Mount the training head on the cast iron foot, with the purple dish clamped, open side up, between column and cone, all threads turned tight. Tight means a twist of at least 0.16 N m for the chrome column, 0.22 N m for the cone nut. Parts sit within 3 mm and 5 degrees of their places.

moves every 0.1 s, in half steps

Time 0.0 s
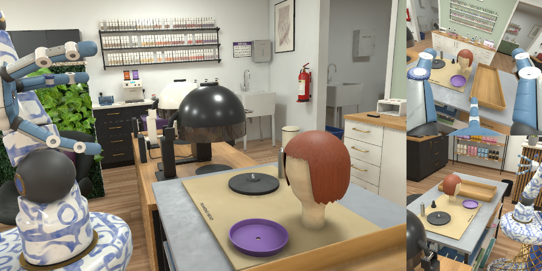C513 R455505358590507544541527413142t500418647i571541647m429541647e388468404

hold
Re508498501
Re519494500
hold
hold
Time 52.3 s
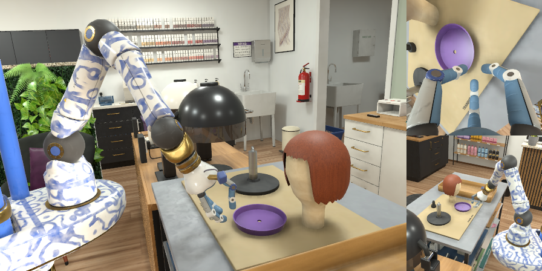C513 R506588421549587510415550482030t500477646i521512647m480512647e434475453

R503502518
hold
hold
R508516501t500502501i497498500m502499500
R516534501t500502499i496498498m504497498
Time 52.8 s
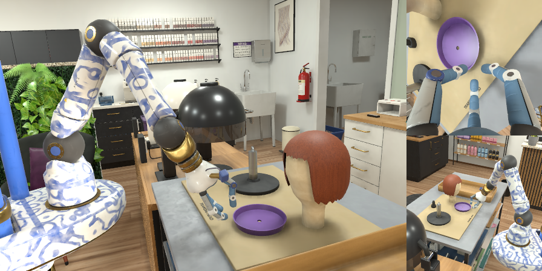C513 R507590423549587511415550481029t500478647i520512647m481511647e435476453

R522540503t500507498i490494496m510494496
R522538505t500501500i499499500m501500500
R516530503m498501501
R512520502i504502502
R506510500
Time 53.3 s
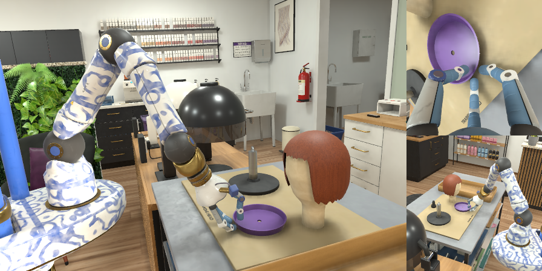C513 R512599424549587511415550481022t500480646i516509646m484509646e443481452

R502504501
Rm498502501
Ri502502501
Rt500503500i499500501m501501501
Rt500505500i497499501m503499501
Rt500505500
Rt500505500i496499500m504499500
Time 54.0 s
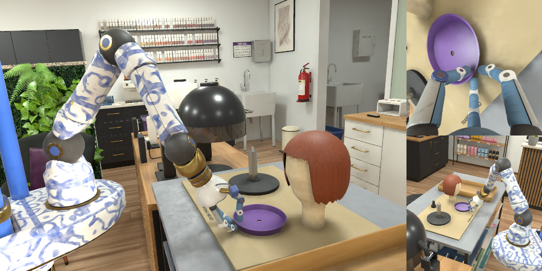C513 R512599424549587510415550481017t500484647i515508646m485508646e443482452

Rt500505500i496498500m504499500
Rt500505500i496499500m504499500
Rt500505500i496499500m504499500
Rt500505500i496499500m504499500
Rt500499499i500501500m504498500
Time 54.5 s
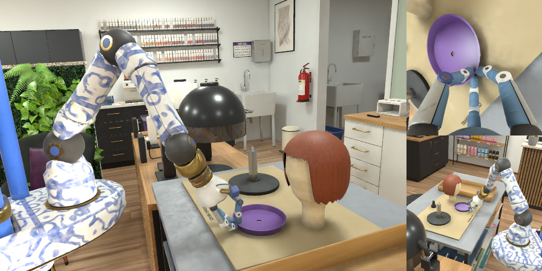C513 R512599424549587510415550481006t500490647i510505647m490505647e443482452

Rt500504498i496498498m503499498
Rt500511494i488494493m511494493
Rt500517491i481490488m517491488
R500498500t500517490i482488487m517489488
R500488500t500517490
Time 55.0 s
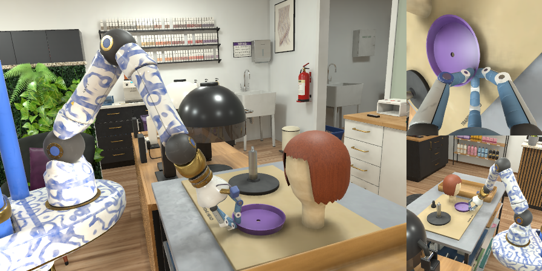C513 R512599424549587510415550481000t500492646i507505645m495505644e444482452

R497474501m514488489
R492456504
R484444510500498500500i484487487m513487489
R462446527502494501500
R438454543502492501500
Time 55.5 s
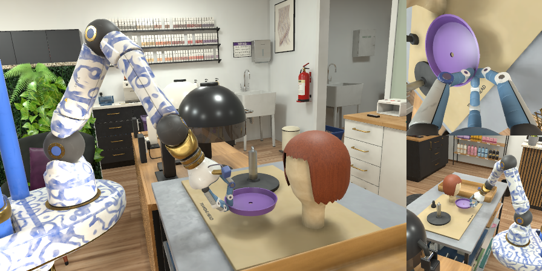C513 R506587428548587512416550479000t500492646i507505645m495505644e433475455

R425460549500490500500
R423462555499490502500
R428462561499490502500i485487488m512486489
R434462567499488502500
R443460572501486503500
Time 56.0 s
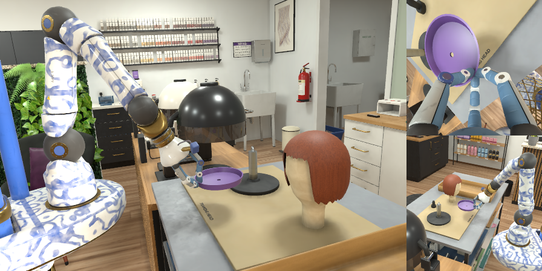C513 R486576445547587516418549470000t500492646i507505645m494505644e406465457

R451458579501486503500
R468456584499486502500
R486456588502484501500i485486488m511485490
R511460590502484501500
R530462590502484501500
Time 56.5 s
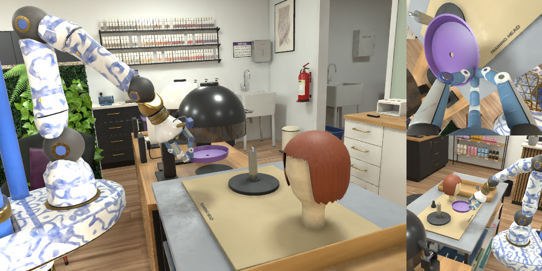C513 R483565469543587522423549459000t500492646i507504645m494505644e388464455

R548468585502484501500
R561474579503486499500
R569478571503488499500
R575480567503488499500i486486488m510485490
R578484559503488499500
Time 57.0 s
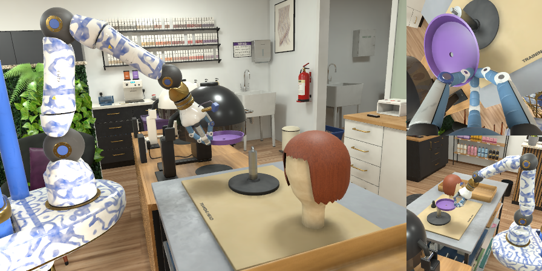C513 R501558489540587528428548451000t500492646i507504645m494504644e403465461

R576488552503490497500
R561490539501494496500
R540492526501496498500
R521496513
Ri487486489m509485491
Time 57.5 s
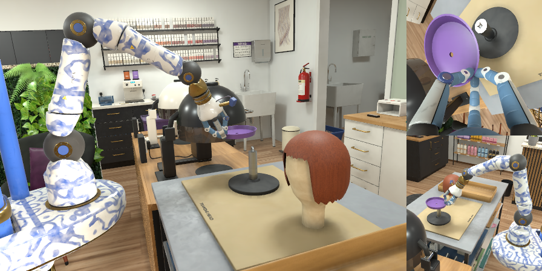C513 R512557496539587530431549447000t500492646i507504645m494504644e415467466

hold
hold
R500498500503500499500
R503500499
R508504488500500500500t501518489i488486489m508485491
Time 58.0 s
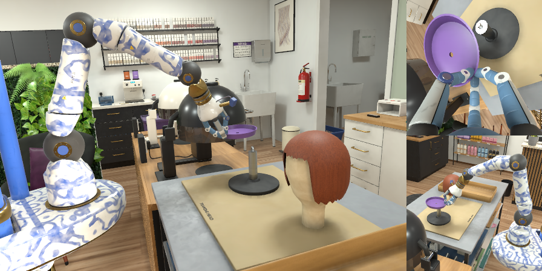C513 R513557496540587531431550448000t500492646i507504645m494504644e415467466

R517506474
R526510458499500502500
R534516448497500503500t501518489m507484491
R537518445497500503500
R531518449499500504500
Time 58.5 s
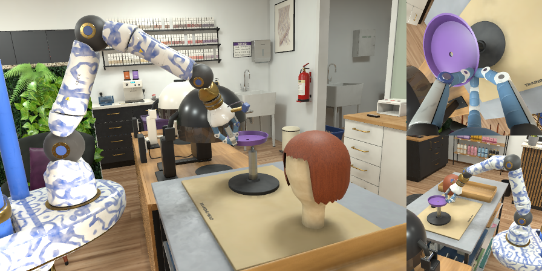C513 R521561483537588529429547447000t500491646i507504645m494504644e423470465

R523516461
R514512477
R508506488t501518489i489486490m506485492
hold
hold
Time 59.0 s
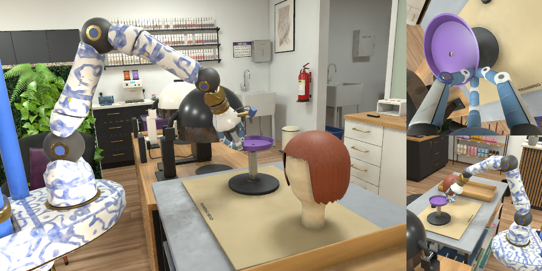C513 R524563479536589529429546447000t500491646i507504645m494504644e428472464

hold
R497500501
hold
R498500499
R498502499
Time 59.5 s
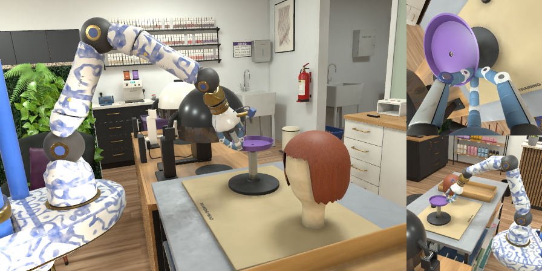C513 R523563479537589529429546447000t500491646i507504645m494504644e427472464

R500504500
R500506500
R500506500t501519488i490485490m506486493
R500506500
hold
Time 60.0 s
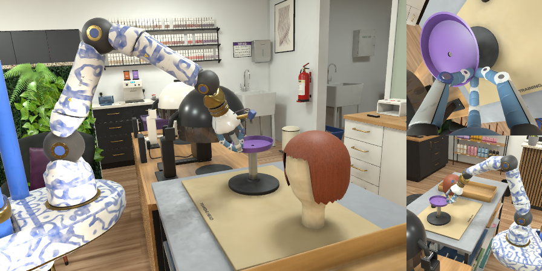C513 R523565479537588529429547447000t500491646i507503645m494504644e428472464

hold
hold
R498500499
R497500501
hold
R499498502
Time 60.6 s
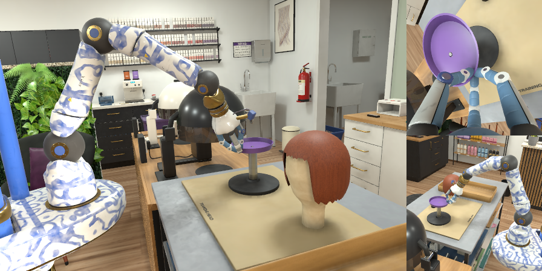C513 R523565479536589529429546447000t500491646i507503645m494504644e428472464

hold
hold
R498500499
hold
R498498499
hold
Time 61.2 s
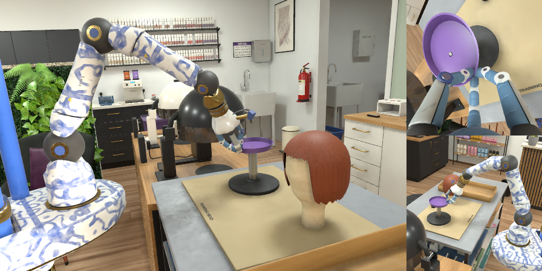C513 R523565479537589529429547447000t500491646i507503645m494504645e428472464

R499500497
hold
hold
R501498498
hold
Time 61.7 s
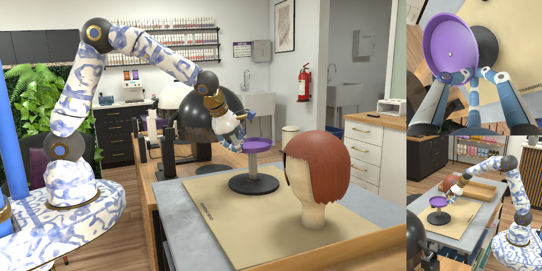C513 R523565479537589529429546447000t500491646i507503645m494504644e428472464

hold
R500498500t501520487m505486493
hold
hold
R497500501
hold
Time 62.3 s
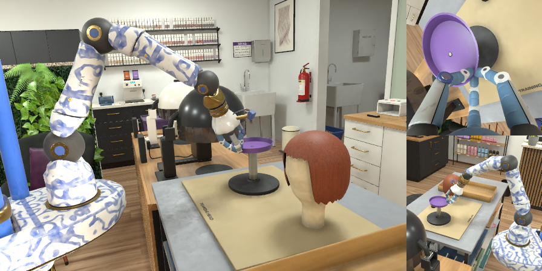C513 R523565479536589529429546447000t500491646i507503645m494503644e428472464

hold
hold
R500504500
R500512500
R500514500
R500514500
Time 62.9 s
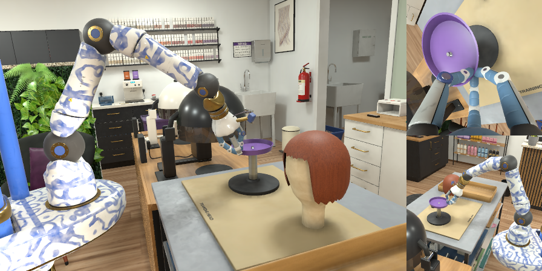C513 R523567479536589529429546447000t500491646i507503645m494504644e429473464

hold
hold
hold
Rt501511494i494493495m503494497
Rt500501500i499500500m501500500
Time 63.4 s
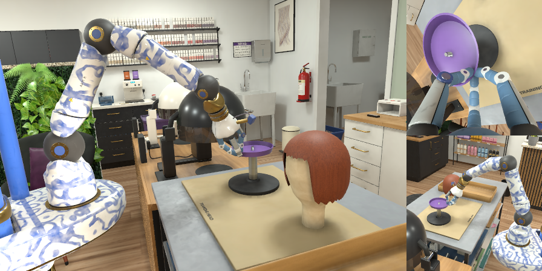C513 R523568479536589529429546447000t500491646i507503645m494504645e429473464

Rt500499500i501500500m499500500
Rt500498500i502500500m498501500
Rt500498499i502500499
Rt500498500i503501500m497501500
Rt500491500i509505501m491504501
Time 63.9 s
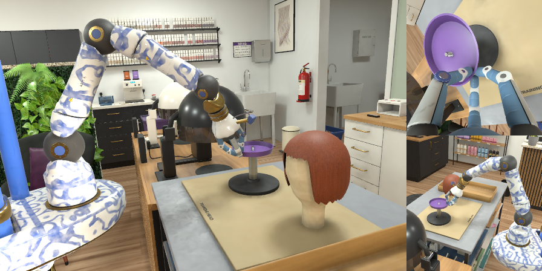C513 R523568479537588529429547447007t500487646i510505645m491505645e429473464

Rt500486500i513508501m486508501
Rt500483500i516510501m483510501
Rt500486500i513508501m486508501
Rm491505501
hold
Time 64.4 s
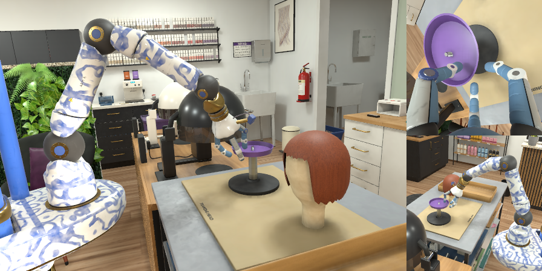C513 R523568479537588529429547447049t500466647i528516646m472516646e429473464

Ri502502500
hold
R497490497
R492470493
R490446491498498499500
R493430489496494499500
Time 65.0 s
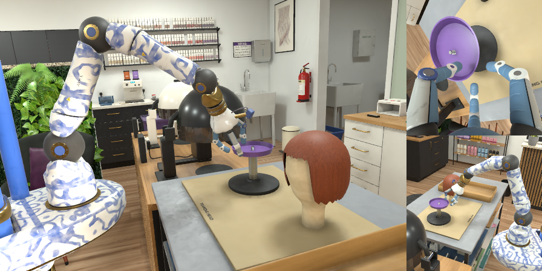C513 R522562478537588529430547446051t500466647i529517647m471516647e426471464

R506418489493488496500
R520408492489480490500
R532402493485472487500
R537402491483468486500
R544408489480464485500
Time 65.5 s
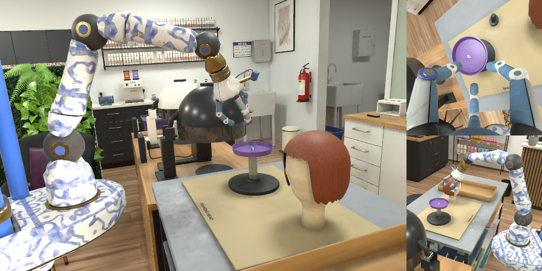C513 R527536475539588526447545428051t500466647i529517647m471516647e423470463

R547418490478460482500
R552434490475456481500
R552454488475456481500
R552478488475456481500
R551500487475456481500
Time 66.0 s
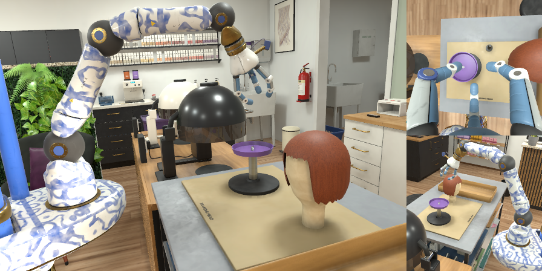C513 R541521471543587522488530405051t500466647i529517647m471516647e433475463

R552526488473458481500
R552552488473458481500
R550572489474458483500
R546586488474462483500
R543594491475466486500
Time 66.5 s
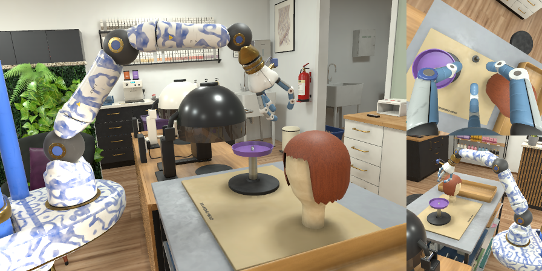C513 R555536468549585518530503405051t500466647i529517647m471516647e443481461

R537598491477468486500
R532602492480472489500e532526485
R528600492482478490500e533530483
R527602494484480491500e533534488
R525604493484478491500
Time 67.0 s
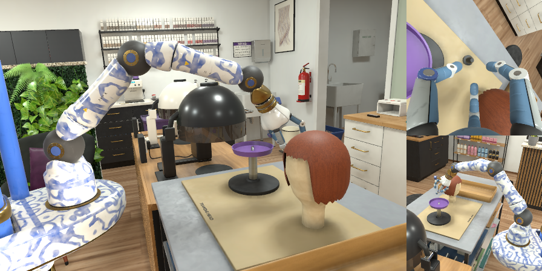C513 R564564466552584515553482417051t500466647i529517647m471516647e453490458

R523594495485480493500
R518578495487486494500
R511552497493490496500
R504522499
R501502498
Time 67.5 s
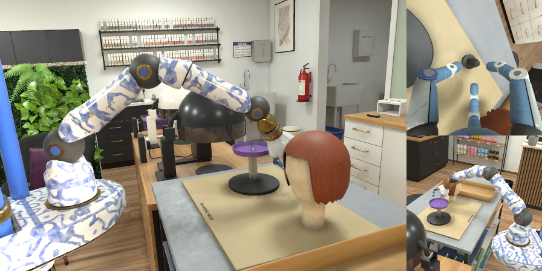C513 R569581465554583515562473427051t500466647i529517647m471516647e460498456

hold
hold
R516514503
R530530505
R534544507
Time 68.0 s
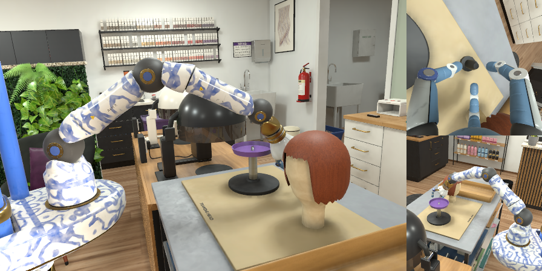C513 R572585465554583514562473427051t500466647i529517647m471516647e463502456

R525546506
R513540504
R504530501
R501516498
hold
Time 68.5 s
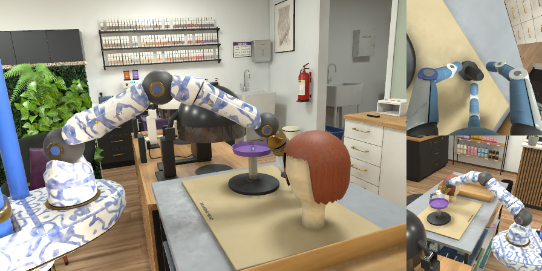C513 R576594466554583515562473427051t500466647i529517647m471516647e467510457

R500500500
hold
Rt500503500i498498500m502499500
Rt500505500i496497500m504498500
Rt500505500
Rt500505500i496498500m504498500
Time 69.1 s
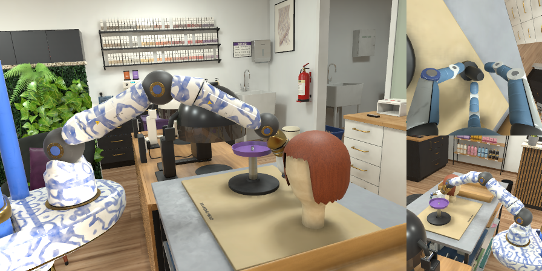C513 R576594466554583515562473427043t500471647i526515646m475515647e467510457

Rt500505500i496498500m504498500
Rt500505500i496498500m504498500
Rt500505500i496498500m504497500
Rt500505500i496498500m504497500
Rt500501500i496498500m500499500
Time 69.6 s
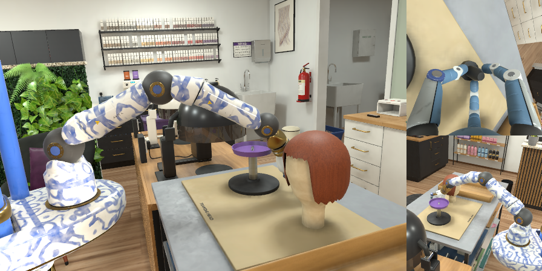C513 R576594466554583515562473427030t500478647i521512647m480512647e467510457

Rt500503499i497498499m504498499
Rt500507497i492495496m509495496
hold
R500498500t500506498i493495497m507496497
R500486500t500507498i492495497m507496497
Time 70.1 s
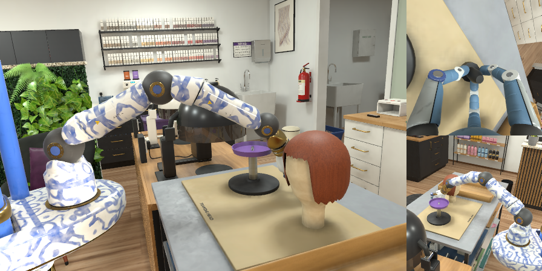C513 R576594466554583515562473427022t500481646i517510645m484509645e467510457

R499468502t500508497i491494496m509495496
R494442504t500509496i491494496m510494495
R489422507497500501500
R480410510
R474404515499502504500
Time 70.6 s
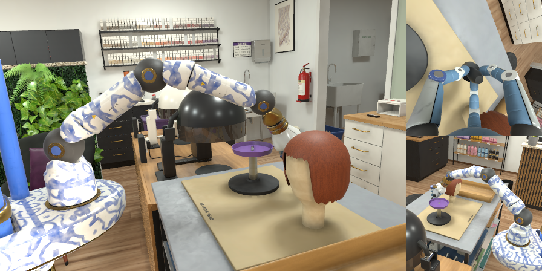C513 R573575468553584513562472427021t500481646i516510645m484509645e462501459

R470402520500502506500t500509496i491494496m511493495
R468404521t500511495i489493494m513492493
R463408524498500506500t500512494i487492493m514491492
R458408526498500506500t500513494i486491493m515491491
R452414531498502508500i487491493
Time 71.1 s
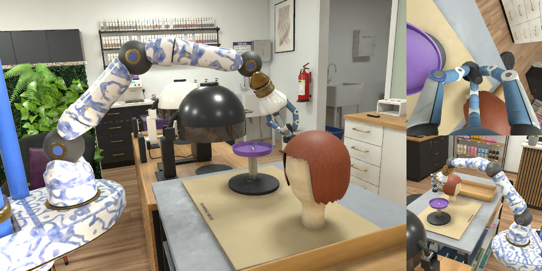C513 R562549474550586512562474426020t500481646i515509644m485509645e451488464

R445426535497502510500
R434454542499502510500
R423488549499502510500
R426518547497502510500
R435538540498502508500
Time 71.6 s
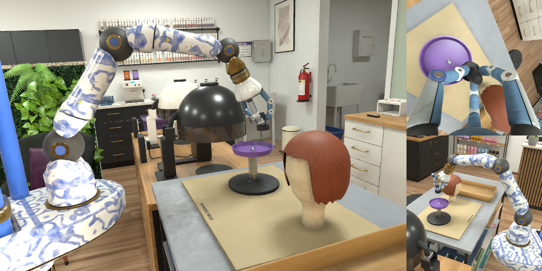C513 R543544486543590509562478425020t500481646i515509644m485509645e438478469

R448532531
R461514523499500504500i488492494m515490491
R479502514t500511495i491494496m512492493
Rt500510496i493495497m510493494
Rt500509496
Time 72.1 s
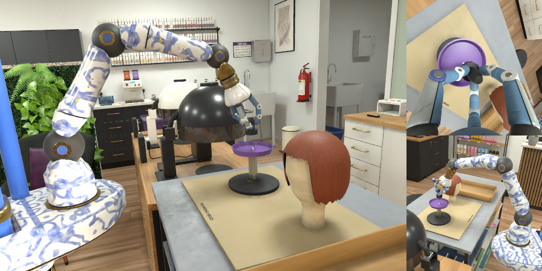C513 R536547490541591509563479425020t500481646i516510645m485509645e432475471

Ri493495497
R501502498
R501514498504500501500
R503526499508500502500
R503532497508500502500
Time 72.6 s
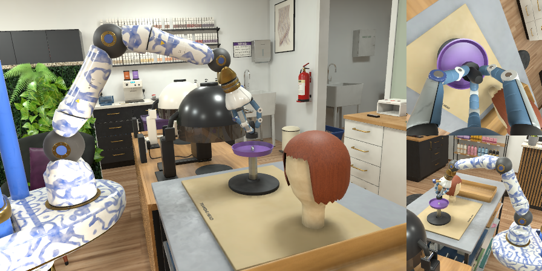C513 R537551490540591512563482424020t500481646i516509645m485509645e433475470

R503534497506500502500
R501530498
R500524500502500501500
R500514500
hold
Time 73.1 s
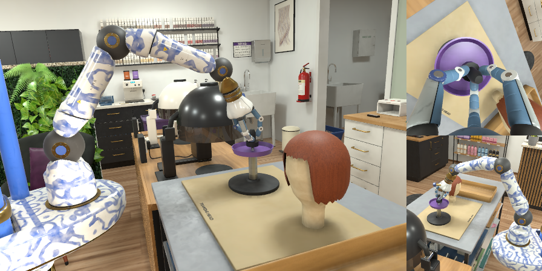C513 R537558490539591514563484424020t500481646i516509645m485509645e436477469

hold
hold
R500500500501500498500
hold
R498502499
R498504499
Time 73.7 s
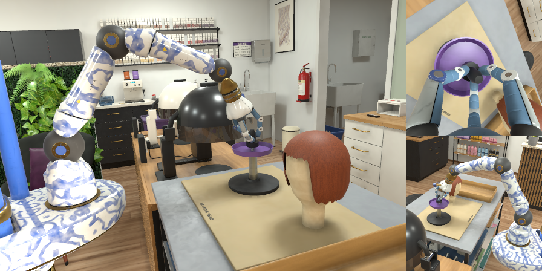C513 R537558490540590514563484424020t500481646i516509645m485509645e435476469

R500506500
R500506500
R499508502
R499510502t500511495i492494496m511491493
R500512500t500512495i490493495m512489492
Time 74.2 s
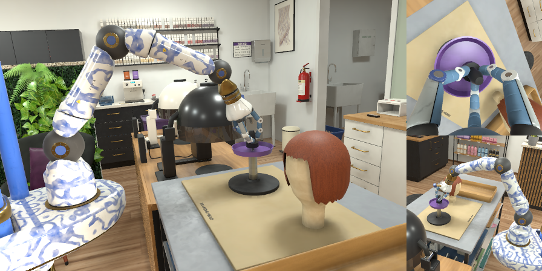C513 R537559490540590514563484424019t500482645i516509645m486510644e435477469

R502514501t500512494i487492494m514487491
Rm513487491
hold
hold
R501504503
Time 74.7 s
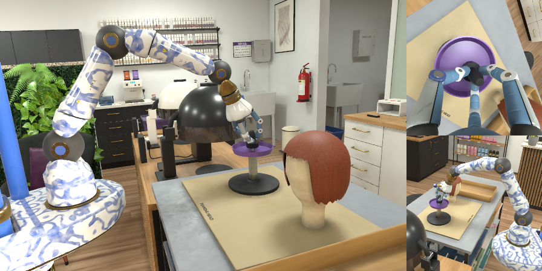C513 R537559489541590514563484424019t500483644i515509645m486510644e436477469

R501496503
R503496503494500504500
R503496505491500508500
R501498503492500506500t500508497i494497498m508490495
hold
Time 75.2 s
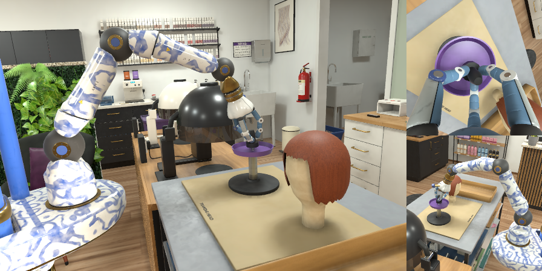C513 R537559490537593510564483425020t500481645i515509646m485508644e437478471

Ri494497497
Rt500509496m509491494
R500498500502500501500
R500496500503500503500
R503494499504500506500
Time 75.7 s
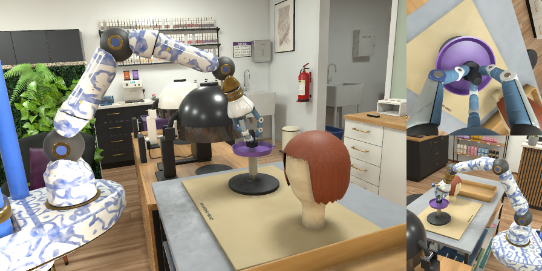C513 R537558490535593511564485424020t500481646i515509645m484508645e437478471

R503496499503500505500
hold
hold
R500502500499500502500
R500502500499500504500
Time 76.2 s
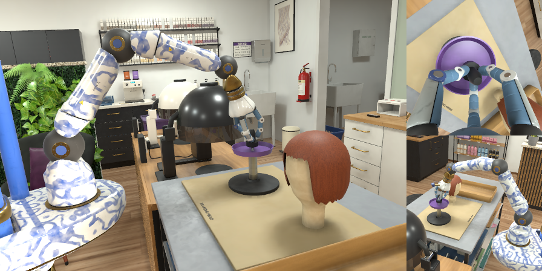C513 R537558490533594511564487424020t500481646i515509645m484508645e439479471

R500502500
R500504500
R500506500
R500506500
R500508500t499510495m511491493
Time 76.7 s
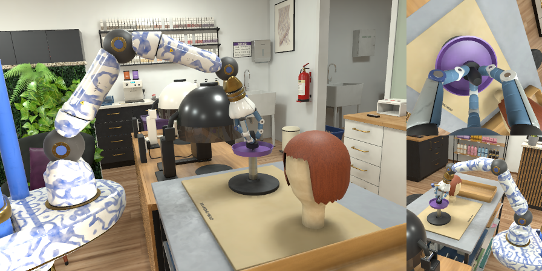C513 R537559490532594511564487424020t500481646i515509645m484508645e439479471

R500508500i496497498m510491494
R500506500
R500506500
hold
R499502497i494497497
Rt499512495i492496496m512490493
Rt499513494i489495495m513489491
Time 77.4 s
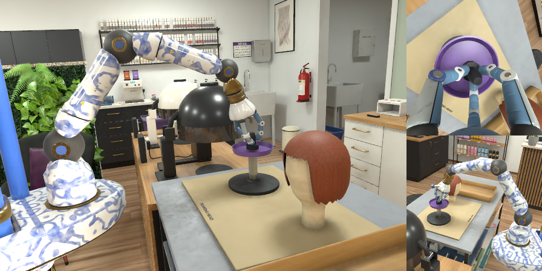C513 R537561490532594511564487424019t500481645i515508645m485508644e440480471

R499502497500498500500t500511496i491496496m510491494
R501502498496488499500t500504499i497498499m504497498
R501502498490474499500t500499500i501500500m499500500
R501504498482452498500t500499500i502501500m499501500
R501504498475432498500t500498500i502501500m498501500
